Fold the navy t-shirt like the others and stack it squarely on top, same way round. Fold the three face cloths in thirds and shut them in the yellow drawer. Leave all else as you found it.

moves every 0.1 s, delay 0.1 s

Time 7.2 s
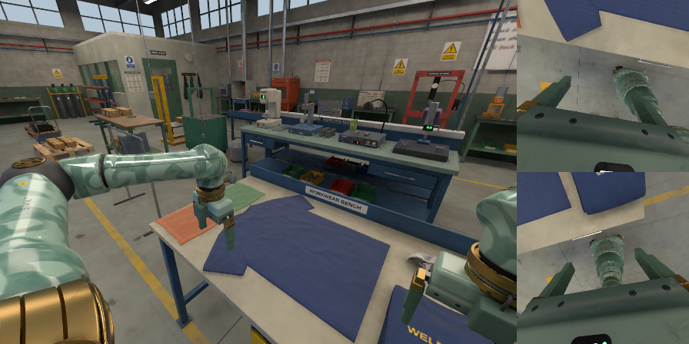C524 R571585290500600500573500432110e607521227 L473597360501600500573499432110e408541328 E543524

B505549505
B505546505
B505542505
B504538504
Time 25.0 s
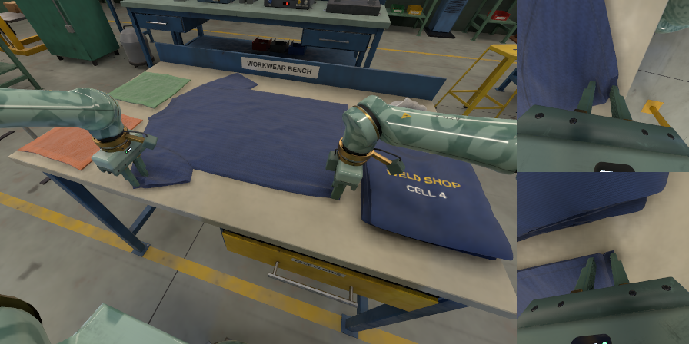C549 R552611331500600500469500405027e596536276 L421609341500600501469501405028e379525290 E519549

R500502500
hold
R500503500 L500502499
hold
L500503499
hold
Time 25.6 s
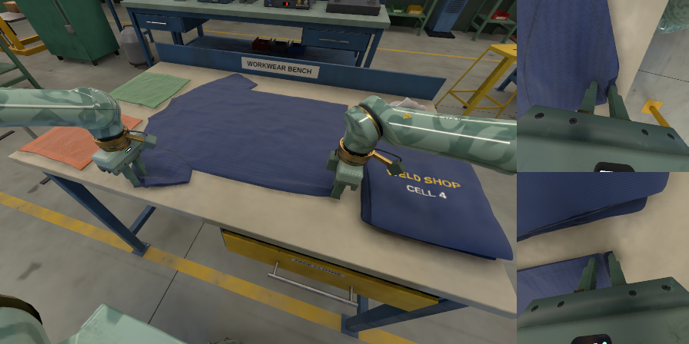C549 R552611331500600500469500405021e596536276 L421609341500600500469500405022e379525290 E519549

hold
hold
hold
L499502499
hold
L500503499
hold
hold
hold
hold
L500502499
hold
hold
L500503499
hold
hold
hold
L499502499
hold
L500503499
hold
hold
hold
hold
hold
L500502499
hold
hold
hold
L499503499
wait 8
L500502499
hold
L500503499
hold
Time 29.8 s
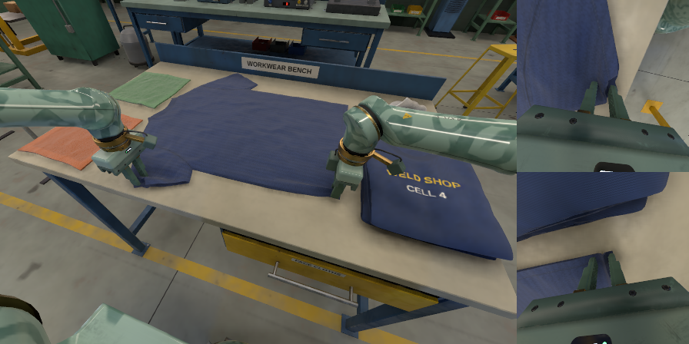C549 R552611331500600500469500405021e596536276 L421609341500600500469500405022e379525290 E519549

R500502500500500500494 L499503499500500500493
hold
R500503499
L500502499
R500503499499500500494 L500502499499500501494
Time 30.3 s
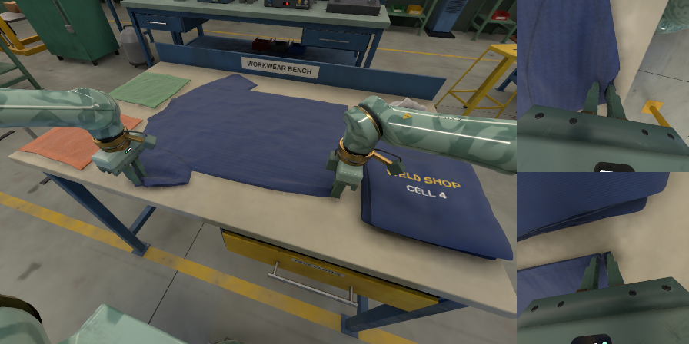C549 R552611331500600501469500405016e596536276 L421609341500600501469501405015e379525290 E519549

hold
R500503500500500500497 L499503500
hold
L499503499500500500495
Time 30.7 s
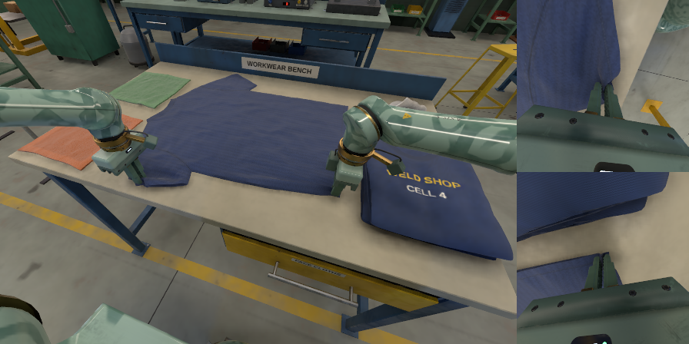C549 R552611331500600501469501405005e596536276 L421609341500600500469500405008e379525290 E519549

hold
L500502499
hold
R500502499 L499503500
hold
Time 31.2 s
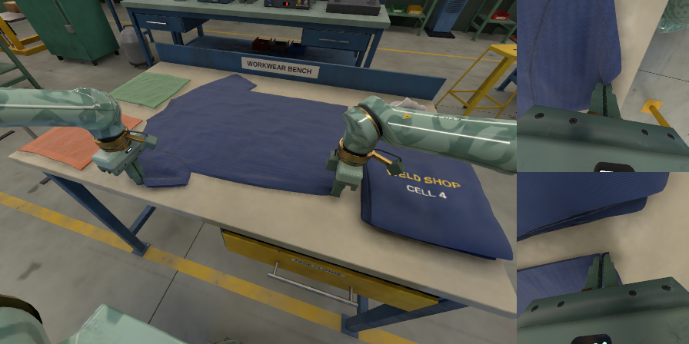C549 R552610331500600500469500405005e596536276 L421609341500600500469500405004e379525290 E519549

R500503500
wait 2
L499502499
hold
L500503500
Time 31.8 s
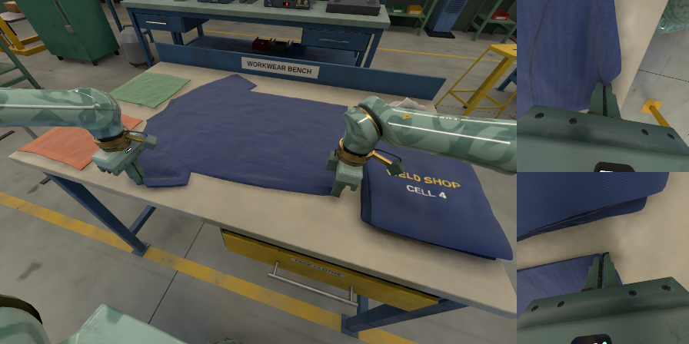C549 R552610331500600500469500405005e596536276 L421609341500600500469500405004e379525290 E519549

hold
hold
hold
L499502500
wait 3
R500502500 L500503500
hold
R500503500
L499502499
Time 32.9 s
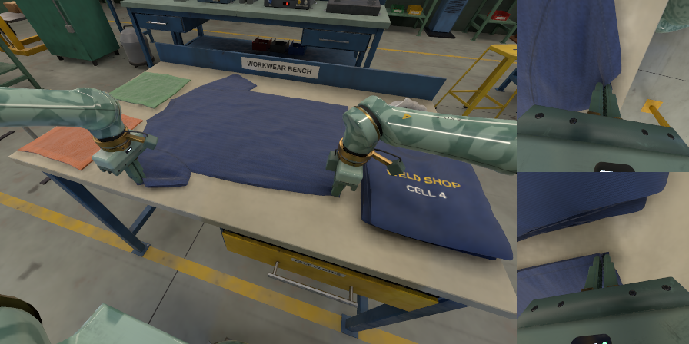C549 R552611331500600500469500405005e596536276 L421609341500600500469500405004e379525290 E519549

hold
hold
L500503500
hold
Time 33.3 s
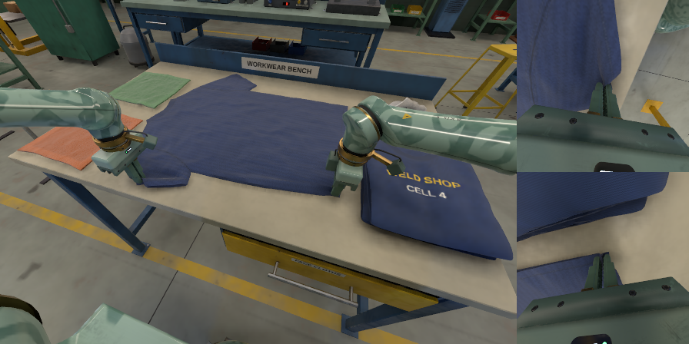C549 R552611331500600500469500405005e596536276 L421609341500600500469500405004e379525290 E519549

hold
hold
L499502500
hold
hold
hold
L500503500
hold
hold
hold
L499502500
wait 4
L500503500
hold
hold
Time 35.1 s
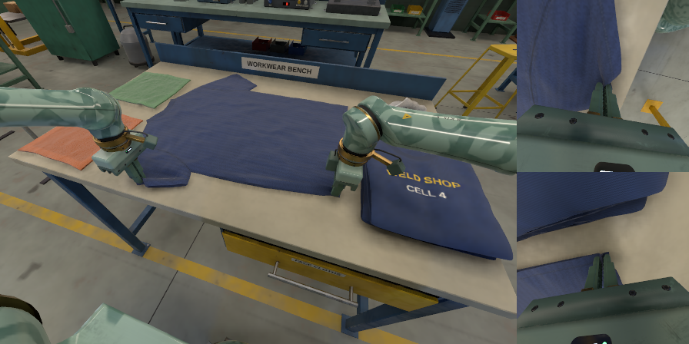C549 R552611331500600500469500405005e596536276 L421609341500600500469500405004e379525290 E519549

hold
L499502500
hold
hold
hold
L500503500
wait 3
R500500498498500500500 L499499498499500500500
R500498496497500501500 L499495496498500500500
R500496496497500501500 L499492496497501500500
R500494494497500501500 L500490494497501501500
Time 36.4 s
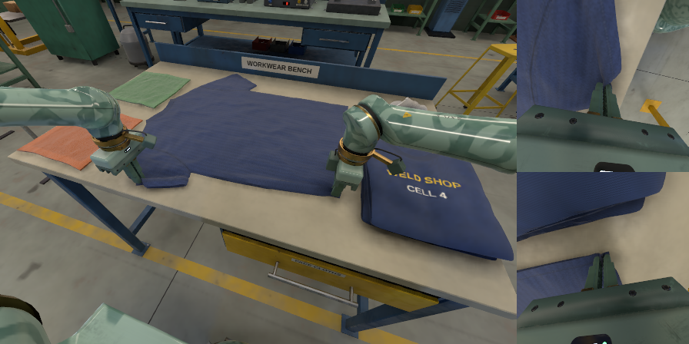C549 R552610329499600498469498405005e596536275 L421607340500600498469498405004e379524289 E519549

R497494487497500501500 L498489489497500501500
R496495480496500501500 L497488483496500502500
R495495477496500501500 L496487479495500502500
R495495477496500501500 L496487479494500502500
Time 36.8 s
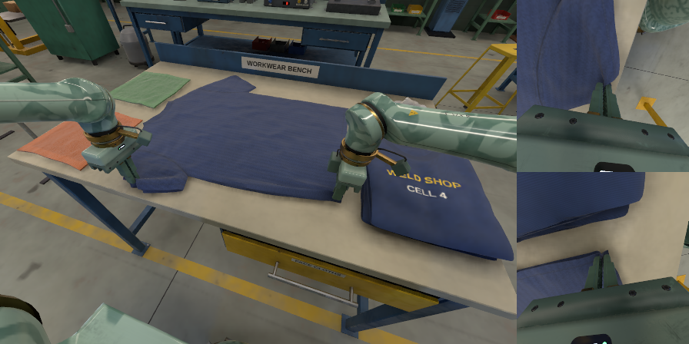C549 R551608323498600493469492405005e599534274 L420603335498600493469493405004e376526285 E519549

R495495477495500502500 L496487480494500502500
R495495479495500502500 L496488481494500502500
R497497486 L497493487
L498497495
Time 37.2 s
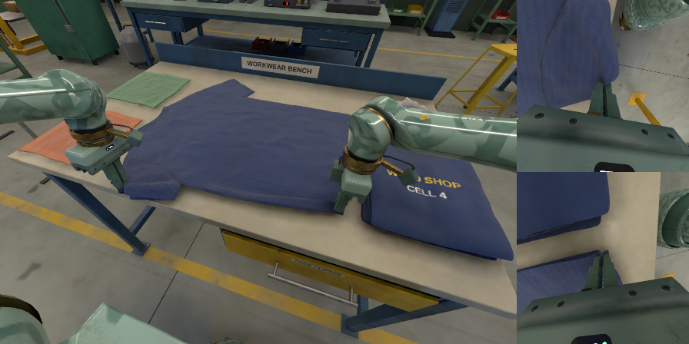C549 R549606314496599487469486406005e602533272 L418598327496599486469485406004e373529281 E519549

hold
hold
hold
hold
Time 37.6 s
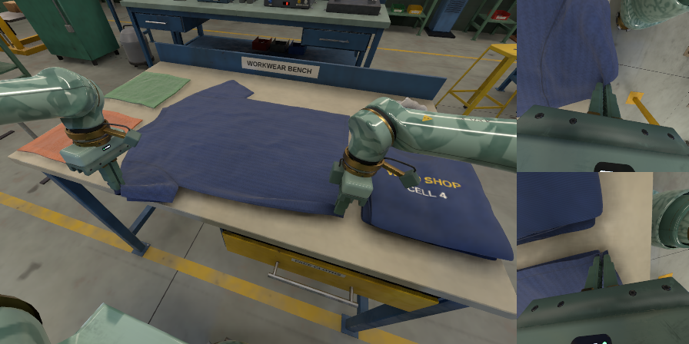C549 R549606314496599486469486406005e602533272 L418597326495599485469484406004e373529281 E519549

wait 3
R497498489499500500500 L497496488497500501500e494523492
R494497478498500500500 L496493478495500501500e492551484
R493497474497500501500 L495492476495500501500e494550483
R493497474497500501500 L493492475495500502500
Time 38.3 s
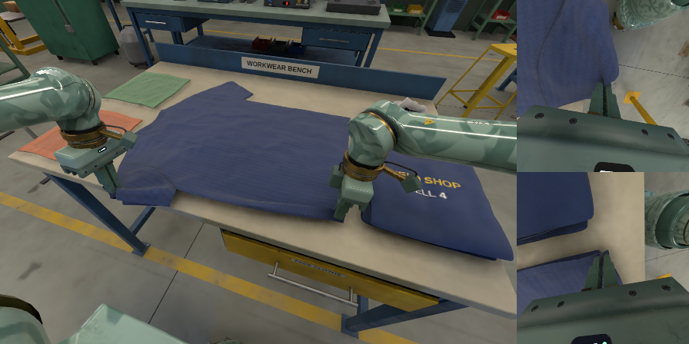C549 R547605308495599485469484406005e604533270 L417596321495598481469481407004e371546276 E519549

R494498474497501501500 L492492475495500503500
R493497474497500501500 L492491475495500503500
R493497474497500501500 L493491475494501502500
R493497474497500501500 L493492475494501502500
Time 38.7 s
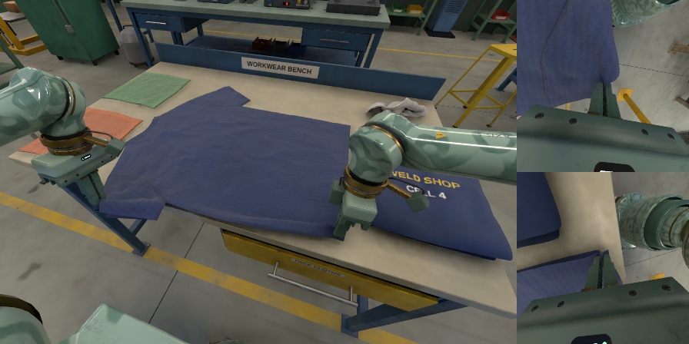C549 R544604297494598481470480407005e607534268 L413593311492596475470474408004e370550270 E519549

R493497475497500501500 L493492475495500502500e494494485
R493497475497500500500 L493491475495500502500e494491485
R493497474497500500500 L493491475494500502500e493486485
R494497476497500501500 L493492477495500502500e494483486
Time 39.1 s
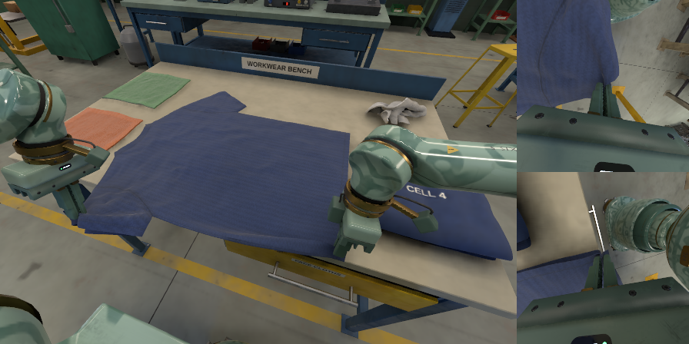C549 R541603288493597477470476408005e608534267 L411590301490595469470467410004e368548265 E519549

R497498485 L496495486496500501500e496487492
L499498495
hold
hold
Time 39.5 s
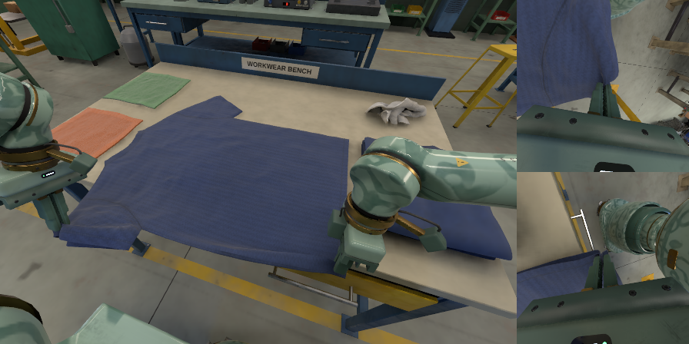C549 R540603281492596475470474408005e609535266 L409587295489593464471462412004e367543261 E519549

hold
L500499499
hold
hold
hold
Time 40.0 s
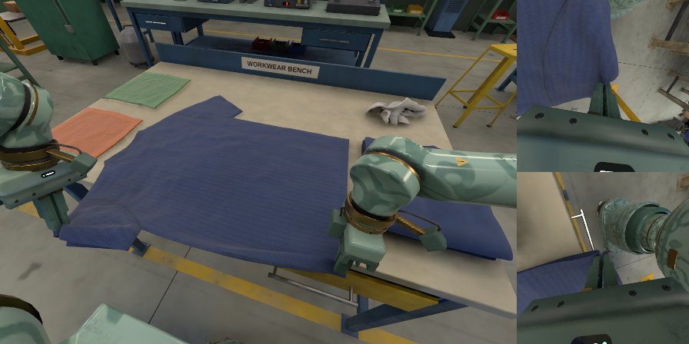C549 R540603281492596475470474408005e609535266 L409587295489593464471462412004e367543261 E519549

R500497502499500500500 L503492508504500499500
R501494505498500501500 L506484518508500498500
R502493507 L507481522509499498500
R503493507498500501500 L507482521509499498500
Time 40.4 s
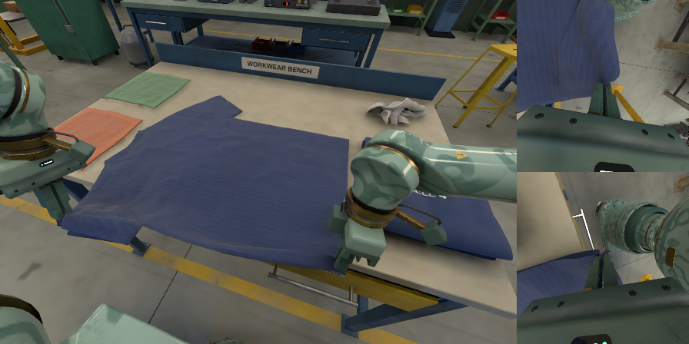C549 R540601283491596473470472409005e609534266 L411582301491596473471471409004e367542264 E519549

R502492506 L507481521509500497500
R502493506498500500500 L507482522508500497500
R502494507498500501500 L507486523507500498500
R503496508498500501500 L507490523506500498500
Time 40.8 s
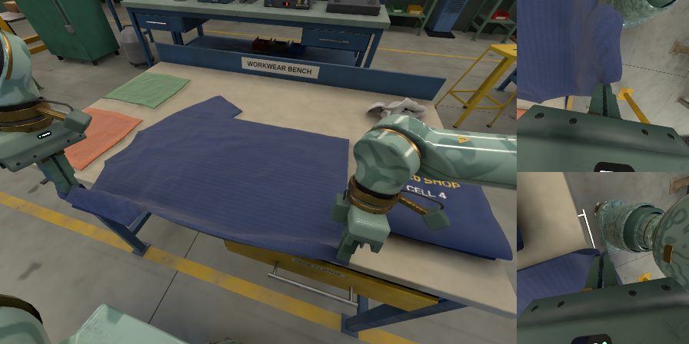C549 R541598286490595470470468410005e608532267 L414575311495599484470483406004e368540269 E519549

R503496508498500501500 L507492523506500498500
R502496507498500500500 L507492523506500498500
R502496508498500500500 L507492523506500499500
R503497508498500501500 L508492523506500499500
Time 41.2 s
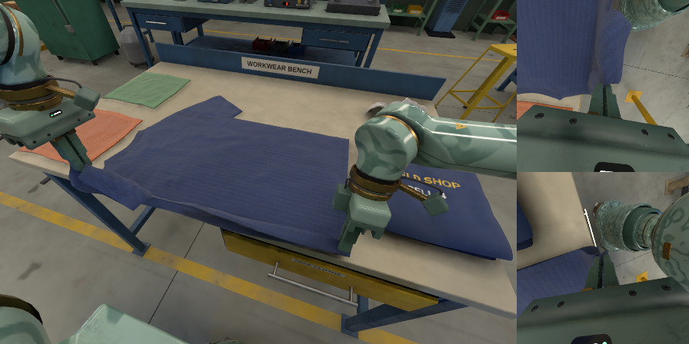C549 R542596290489594467471465411005e607531268 L417571321497600492470492405004e370537275 E519549

R504498509497500501500 L509495527505500498500
R504499511496500501500 L510499530504500498500
R503499512495500502500 L510501532504500499500
R503499511496500502500 L510501531504500499500
